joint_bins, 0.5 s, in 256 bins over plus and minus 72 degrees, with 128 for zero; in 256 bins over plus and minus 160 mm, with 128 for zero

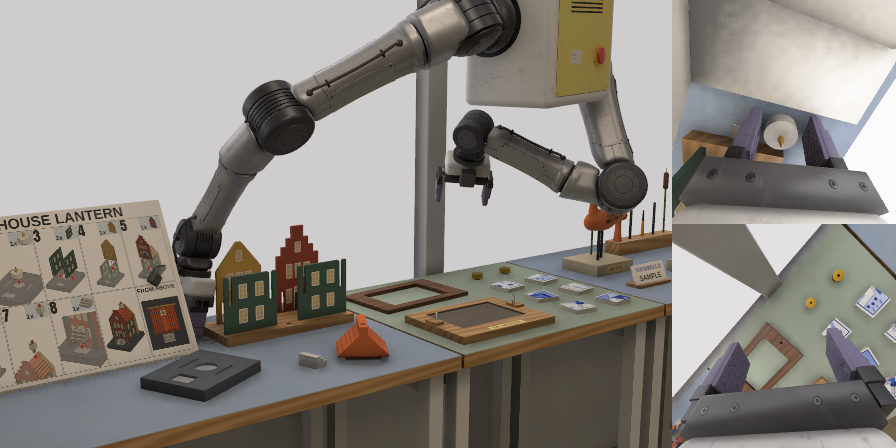R joints -27 -6 -32 138 -47 -101 66, 239 -132 214, 33 -34 -88, -81 -57 -8, 94. L joints 56 47 -108 58 74 -43 103, 489 505 19, 5 21 -98, 97 -24 0, 51. Torso joints 498. Base. Camera -812 1818 582, 57 -80 -19, -81 -58 0

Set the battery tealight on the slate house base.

128 128 128 128 128 128 128 255 128 128 128 128 128 128 128 34 128 128 128 128
